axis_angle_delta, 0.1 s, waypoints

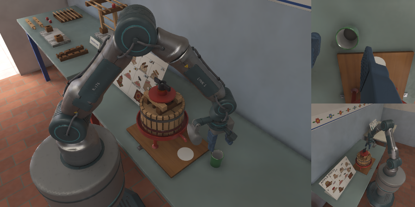R 483 -269 140, 0 0 -100, -97 24 0, 68. Base. Camera -19 -646 904, 40 63 -66, 84 -55 -2

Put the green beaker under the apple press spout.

position: 0.1 -0.1 -0.7; rotation: -0.75 -0.36 0.56 0.6
base: 0.0 0.0 0.0
